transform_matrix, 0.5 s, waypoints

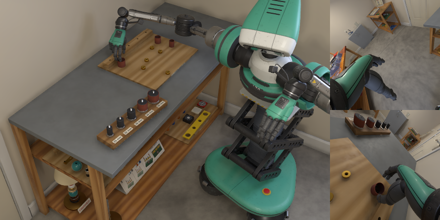R 342 -732 79, 0 0 -100, 87 50 0, 57, tips 15 11 124, 24 83 126, 6 83 125, -10 40 66, -22 39 60. L 441 249 308, 0 0 -100, -100 0 0, 96, tips 15 12 123, 21 -106 124, 4 -106 125, -13 -107 122, -28 -104 102. Base. Camera 1440 750 1337, -52 -54 -67, -73 69 1
right matrix: -0.500 0.866 -0.001 0.342 0.866 0.500 -0.001 -0.732 -0.001 -0.001 -1.000 0.079; gripper: 0.057; thumb: 0.015 0.011 0.124; index: 0.024 0.083 0.126; middle: 0.006 0.083 0.125; ring: -0.010 0.040 0.066; little: -0.022 0.039 0.060
left matrix: 0.000 -1.000 0.000 0.441 -1.000 0.000 0.000 0.249 0.000 0.000 -1.000 0.308; gripper: 0.096; thumb: 0.015 0.012 0.123; index: 0.021 -0.106 0.124; middle: 0.004 -0.106 0.125; ring: -0.013 -0.107 0.122; little: -0.028 -0.104 0.102
base: 0.000 0.000 0.000

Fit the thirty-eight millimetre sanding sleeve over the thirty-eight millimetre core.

right matrix: -0.500 0.866 -0.004 0.341 0.866 0.500 -0.010 -0.737 -0.007 -0.008 -1.000 0.072; thumb: 0.015 0.010 0.124; ring: -0.010 0.040 0.065; little: -0.021 0.039 0.060
left matrix: 0.000 -1.000 0.000 0.441 -1.000 0.000 0.000 0.250 0.000 0.000 -1.000 0.308
